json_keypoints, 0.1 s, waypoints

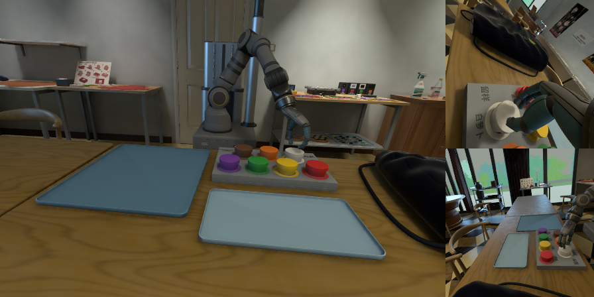R 418 291 81, 0 0 -100, 78 63 0, 27, tips 13 20 105, 20 60 106, 5 60 105. Base. Camera 1076 102 299, -93 -6 -36, -9 100 4
{"arm": {"points": [417.4, 290.8, 201.3, 399.2, 276.0, 81.3, 436.0, 305.8, 81.4], "thumb": [12.7, 20.1, 104.5], "index": [19.9, 60.1, 105.8], "middle": [5.3, 60.0, 105.4]}, "base": [0.0, 0.0, 0.000]}

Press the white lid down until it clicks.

{"arm": {"points": [417.1, 291.0, 201.3, 398.1, 275.4, 81.3, 436.9, 306.7, 81.4], "thumb": [12.8, 18.2, 104.7], "index": [19.9, 60.7, 105.9], "middle": [5.3, 60.7, 105.6]}, "base": [-0.3, -0.5, 0.000]}
